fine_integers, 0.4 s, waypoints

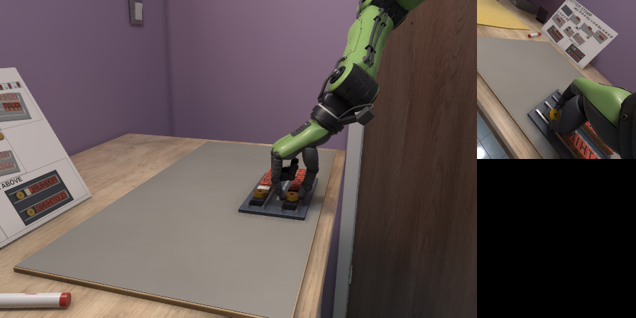R 280 -442 43, 1 0 -100, 72 -69 0, 9, tips 15 30 124, 16 64 125, 7 44 71, -10 40 63. Base. Camera 847 -32 320, -69 -67 -29, -70 72 0
27990,-44182,4306,-28908,-12281,-131,869,1483,3008,12356,1599,6385,12478,665,4369,7072,-1005,4016,6298,0,0,0

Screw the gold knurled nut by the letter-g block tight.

28050,-44176,4389,-31386,-877,-36,0,1747,4871,11756,1797,4620,11876,670,4378,6578,-1005,4070,5898,1,-2,-1
